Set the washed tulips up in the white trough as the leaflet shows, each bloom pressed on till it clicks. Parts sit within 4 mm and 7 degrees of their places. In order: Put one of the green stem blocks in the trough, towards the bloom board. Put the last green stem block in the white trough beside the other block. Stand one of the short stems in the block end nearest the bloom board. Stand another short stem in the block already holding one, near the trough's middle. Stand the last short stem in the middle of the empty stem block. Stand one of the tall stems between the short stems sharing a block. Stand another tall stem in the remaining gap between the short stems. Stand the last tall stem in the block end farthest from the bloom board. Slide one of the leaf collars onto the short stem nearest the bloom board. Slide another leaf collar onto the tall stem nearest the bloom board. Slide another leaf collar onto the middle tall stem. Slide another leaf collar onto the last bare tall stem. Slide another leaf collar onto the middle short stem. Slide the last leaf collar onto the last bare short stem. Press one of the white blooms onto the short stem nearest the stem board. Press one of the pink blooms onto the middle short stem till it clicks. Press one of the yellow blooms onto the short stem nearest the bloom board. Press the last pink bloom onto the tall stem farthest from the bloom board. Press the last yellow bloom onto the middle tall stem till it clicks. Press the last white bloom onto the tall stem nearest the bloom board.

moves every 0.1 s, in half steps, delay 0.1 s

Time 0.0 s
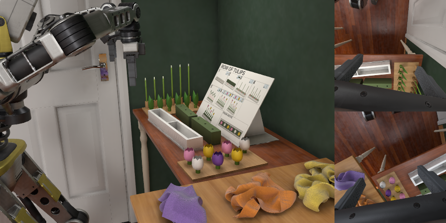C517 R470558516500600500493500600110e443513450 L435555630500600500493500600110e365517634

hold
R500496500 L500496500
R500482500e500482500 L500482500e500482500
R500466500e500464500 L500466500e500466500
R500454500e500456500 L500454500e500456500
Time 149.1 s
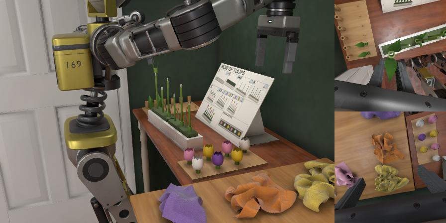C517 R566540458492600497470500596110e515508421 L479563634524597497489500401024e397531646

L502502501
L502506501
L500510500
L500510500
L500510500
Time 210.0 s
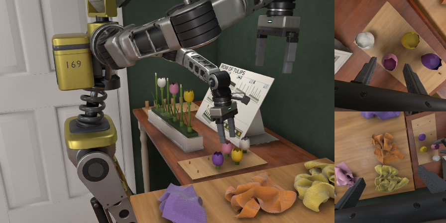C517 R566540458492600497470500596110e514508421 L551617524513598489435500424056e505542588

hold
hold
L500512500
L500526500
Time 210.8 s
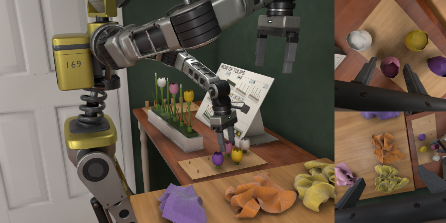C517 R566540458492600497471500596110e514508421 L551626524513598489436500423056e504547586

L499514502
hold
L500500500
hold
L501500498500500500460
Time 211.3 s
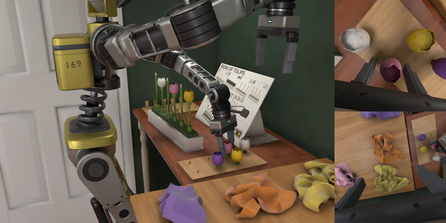C517 R566540458492600497470500596110e514508421 L551629524514598489436500423056e503549585

L500500500500500500460
L498500499500500500460
L500500500500500500490
L500498500500500500490
L500498500500500500490
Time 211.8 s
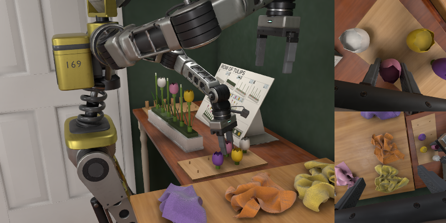C517 R566540458492600497470500596110e514508421 L551629524514598489436500424038e503549585

L500500500
hold
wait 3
L500480500
L500458500
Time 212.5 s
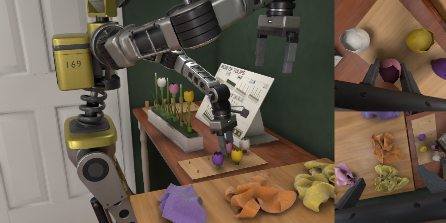C517 R566540458492600497470500596110e514508421 L551629524514598489436500424038e503549585

L501432503
L499410504
L493400510
L489398517501498503500
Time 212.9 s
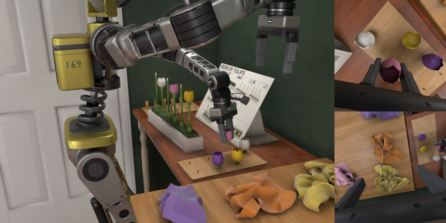C517 R566540458492600497470500596110e514508421 L550614525514598489436500423038e505541589

L483400525
L477404533e494436547
Re500500500 L472410544500500500500e488440557
L467416552500498500500
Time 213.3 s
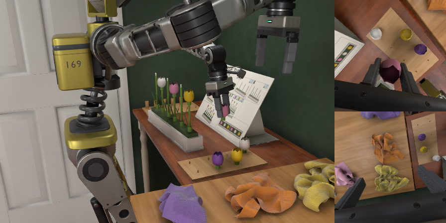C517 R566540458492600497470500596110e514508420 L547592530513598489436500423038e505528599

L460424562
L455432569
L452442574
L450450577
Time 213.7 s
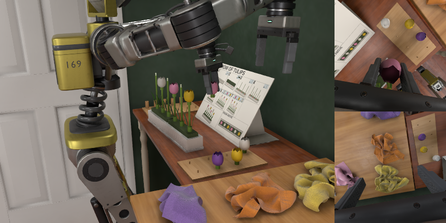C517 R566540458492600497471500596110e514508420 L538575543514598489437500422038e499518614

L448456580502498501500
L445464584
L446470586
L445474588
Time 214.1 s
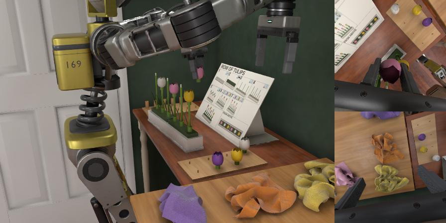C517 R566540458492600497471500596110e514508420 L527565561515598489438501422038e486513631

L443478587499498502500
L442484589
L444488590e396506553
L441492590
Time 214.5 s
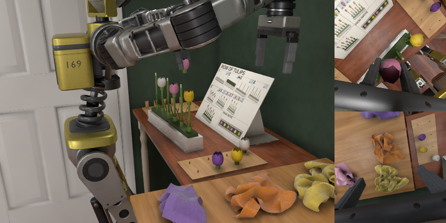C517 R566540458492600497471500596110e514508420 L514559580515598489438500421038e467514646

L441494590501498503500
L444498590
L444504590
L441508590
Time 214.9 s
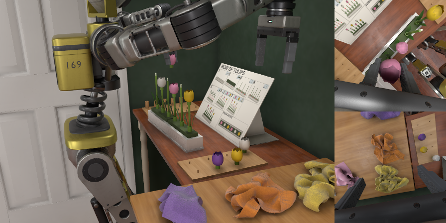C517 R566540458492600497470500596110e514508421 L501558600514598489439500421038e442518654

L442510589502498501500
L443516587
L445522584
L450528577
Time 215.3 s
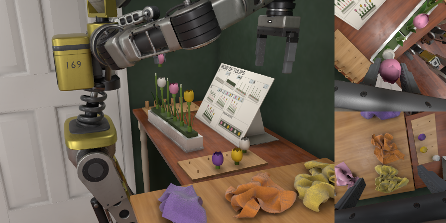C517 R566540458492600497471500596110e514508421 L488560619514598490440500420038e417524653

L464528556500498500500
L480526533
L493514514
hold
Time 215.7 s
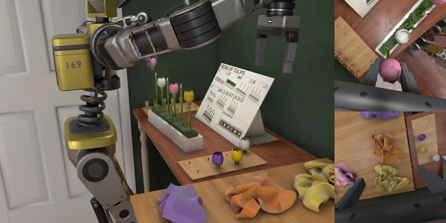C517 R566540458492600497471500596110e514508421 L480566632514598489440500420038e403526648

L500500500
hold
hold
L513504499
L523508501
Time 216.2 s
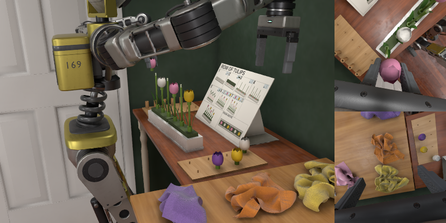C517 R566540458492600497470500596110e514508421 L480567632514598490440500420038e402526648

L521512502
L512514501
L504514501
L502514501
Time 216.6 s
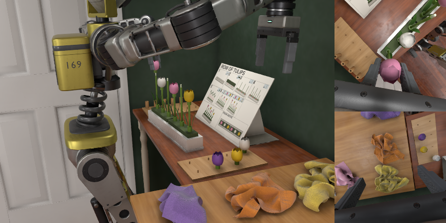C517 R566540458492600497470500596110e514508421 L484570633514598490440500420038e406526650

hold
L500502500
hold
hold
L500508500
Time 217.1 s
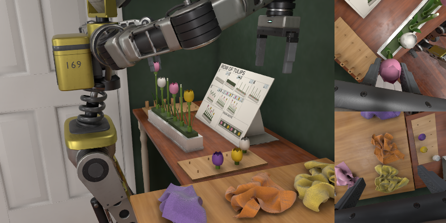C517 R566540458492600497470500596110e514508421 L484571633514598490440500420038e406526650

L500514500
L500516500
L498518499
hold
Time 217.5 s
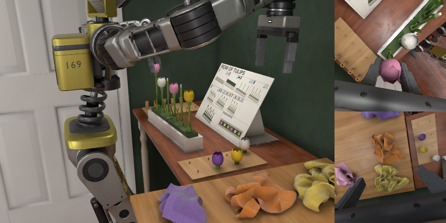C517 R566540458492600497470500596110e514508421 L484573633515598490440501420038e405526650

L497516501
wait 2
L498508499
L498502499498500503514
L498500499
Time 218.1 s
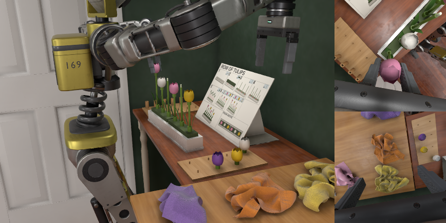C517 R566540458492600497471500596110e514508421 L484573633515598490440501420038e405526649

hold
hold
hold
hold
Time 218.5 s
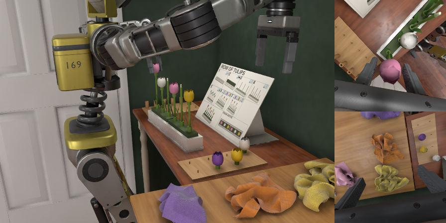C517 R566540458492600497471500596110e514508421 L484573632514598489440500420052e405526650

R498516511501506503500 L500480500
R494536523501514506500 L500456500
R490558539502522508500 L501434503502500501500
R488576553502528508460 L502422511
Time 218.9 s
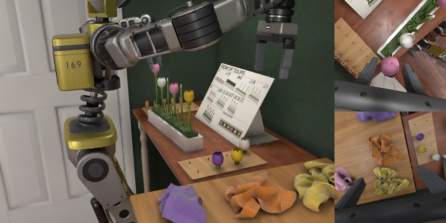C517 R565546462489599498478499597110e515509421 L484566633514598490440500420052e406525650

R487586559502532508460 L509428540503500502500
R485588560503534509460 L518442570504500505500
R485588560503534509479 L522452588503500507500
R487588561503534509500 L524456596504500505500
